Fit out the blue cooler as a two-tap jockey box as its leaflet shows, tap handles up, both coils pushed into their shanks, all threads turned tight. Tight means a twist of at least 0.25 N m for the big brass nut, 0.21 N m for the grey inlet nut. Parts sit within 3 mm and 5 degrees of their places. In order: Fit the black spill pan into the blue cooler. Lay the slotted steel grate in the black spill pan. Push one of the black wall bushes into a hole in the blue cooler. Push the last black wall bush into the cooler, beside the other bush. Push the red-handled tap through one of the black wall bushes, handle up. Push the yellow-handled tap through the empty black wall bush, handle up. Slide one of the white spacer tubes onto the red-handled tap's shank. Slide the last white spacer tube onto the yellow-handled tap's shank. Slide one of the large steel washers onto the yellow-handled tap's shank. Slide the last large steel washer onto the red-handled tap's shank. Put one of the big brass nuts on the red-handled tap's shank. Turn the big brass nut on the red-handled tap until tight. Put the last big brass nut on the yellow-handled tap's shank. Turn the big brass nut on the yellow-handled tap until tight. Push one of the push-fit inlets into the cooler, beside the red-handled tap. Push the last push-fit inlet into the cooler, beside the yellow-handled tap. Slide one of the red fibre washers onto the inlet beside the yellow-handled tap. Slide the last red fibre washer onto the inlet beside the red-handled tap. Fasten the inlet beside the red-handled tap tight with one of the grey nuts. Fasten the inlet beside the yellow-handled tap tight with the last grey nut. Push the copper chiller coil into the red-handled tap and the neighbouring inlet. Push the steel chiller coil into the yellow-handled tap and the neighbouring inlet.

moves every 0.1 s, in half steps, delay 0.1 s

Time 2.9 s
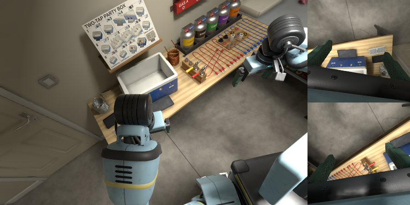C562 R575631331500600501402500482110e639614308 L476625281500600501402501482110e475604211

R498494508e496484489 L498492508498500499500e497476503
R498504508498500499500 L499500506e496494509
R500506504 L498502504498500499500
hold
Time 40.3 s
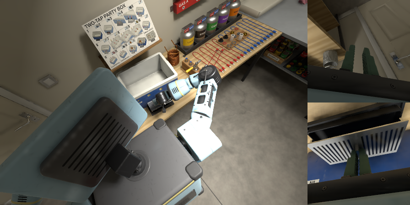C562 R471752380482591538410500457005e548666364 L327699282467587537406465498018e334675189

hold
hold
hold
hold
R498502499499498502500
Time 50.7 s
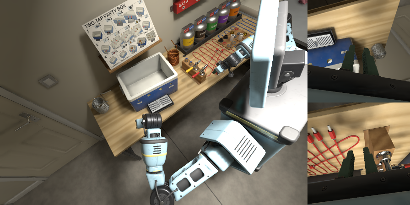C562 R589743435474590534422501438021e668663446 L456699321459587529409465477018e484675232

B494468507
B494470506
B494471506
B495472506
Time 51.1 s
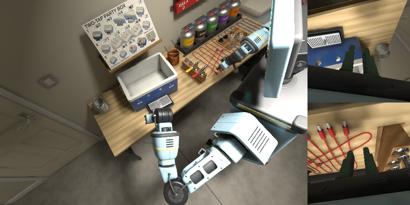C562 R598743442473590533423501436021e676663455 L468699326459587528410465475018e497675237

B495473506
B496475505
B496477505
B496479505
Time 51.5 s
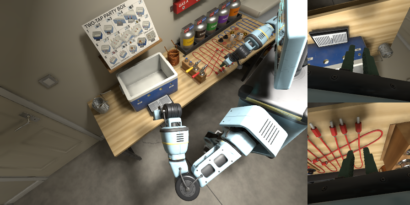C562 R605743448473590533424501435021e683663463 L476699330458586528410465474018e508675242

B496480504
B496482504
B497484504
B497485503
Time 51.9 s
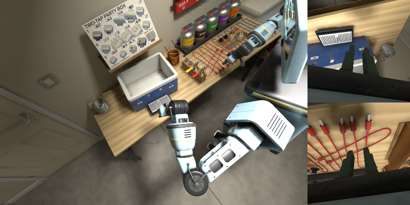C562 R610743453472590532425501434021e688663468 L483699333458587527410465473018e516675245

B498487502
B498489502
B498491502
B499493502
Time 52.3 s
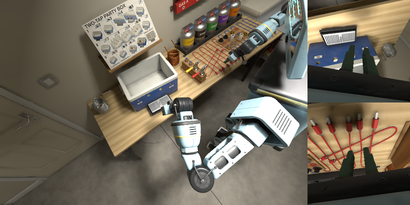C562 R613743456472590532425501434021e691663472 L487699335458587527411465472018e520675248

B499495501
B499497501
hold
hold
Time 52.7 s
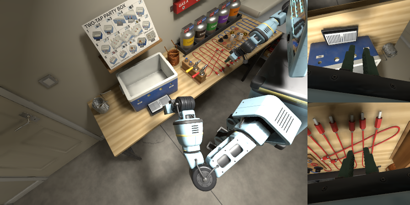C562 R615743457472590532425501433021e692663473 L489699336458587527411465472018e522675248

hold
hold
hold
hold
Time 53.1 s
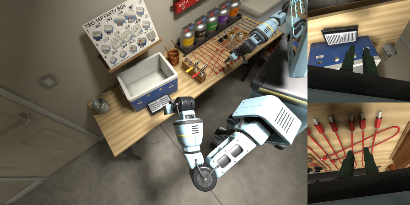C562 R614743457472590532425501433021e692663473 L489699336458587527411465472018e522675248

R506502520494520508500
R511504543488542517504
R516508562481562522500
R519508575479576528506
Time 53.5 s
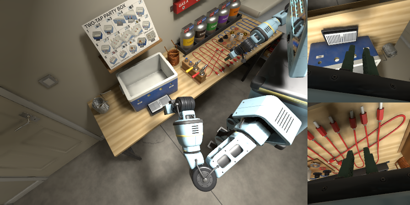C562 R616744464472590533411488457025e698664471 L489699336458587527411465472018e522675248

R520508582478582529500
R521510580478580529500
R521510580478580529500
R521508580477580531504e519498491
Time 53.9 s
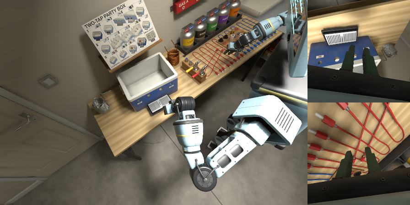C562 R621746482473590535408465519028e706666468 L489699336458587527411465472018e522675248

R519508579479580532500e511498494
R519508579479580532500e509500495
R520508577479580532500
R520508577479580532505
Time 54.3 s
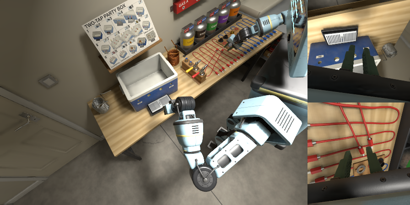C562 R626748501473589536453455576037e708666467 L489699336458587527411465472018e522675248

R519508575481580533500
R518508576481580533500
R518508576482580534500
R520508577482580536505
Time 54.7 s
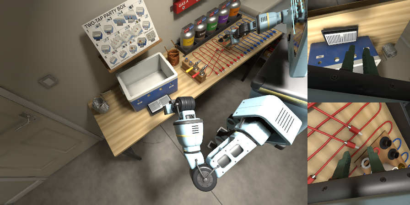C562 R630750518474588539516464592042e707667467 L489699336458587527411465472018e522675248

R521506575482580536500e483502508
R519506575483580536500e481502509
R519506575484580535500e476506509
R520508573485576533503
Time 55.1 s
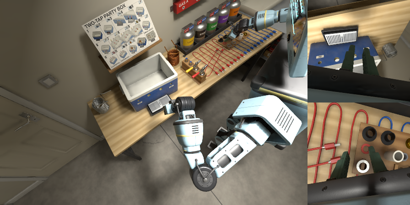C562 R634751534476587543573487567045e703668469 L489699336457586527411465472018e522675248

R515504559489562528500
R512508541491546520500
R505502522495524511500
R501500507498508504500
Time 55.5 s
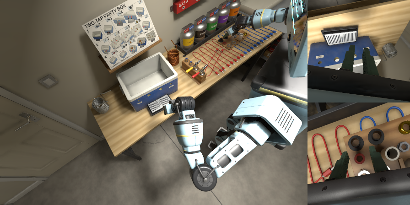C562 R636752542478587545590500544045e699670470 L489699336458587527411465472018e522675248

hold
hold
R486526502
R473552507501498498497
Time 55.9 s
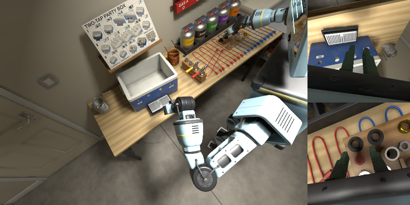C562 R634756542478587545590500544045e697671471 L489699335457586527411465472018e522675248

R474562514
R481552522
R488542521
R493530516502500501500
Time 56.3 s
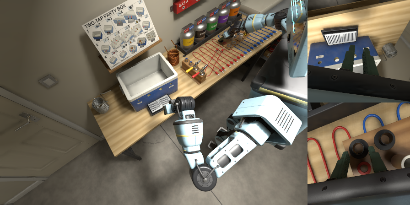C562 R631766546478587545589499545042e686678472 L489699336458587527411465472018e522675248

R496516509
hold
hold
R503500499500500500460
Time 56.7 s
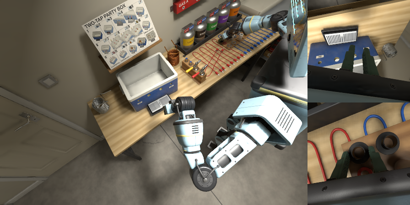C562 R630768547478586545589499545042e684679472 L489699336458587527411465472018e522675248

R502502501500500500460
R500502500500500500462
hold
hold
